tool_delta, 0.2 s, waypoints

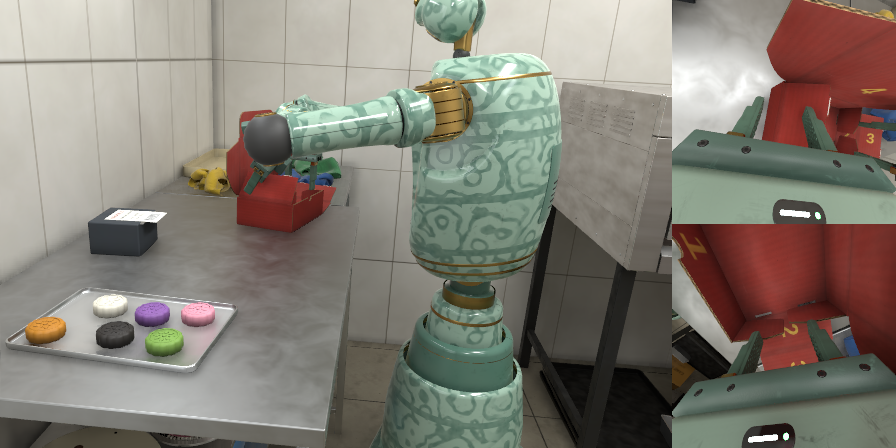R -85 365 1546, -1 100 -1, -94 0 35, 63. L -186 317 1330, -46 80 39, 33 -26 91, 55. Base. Camera 445, 2 30 95, 100 -5 0

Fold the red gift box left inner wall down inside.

R499501511501499500501 L485519524500500500501
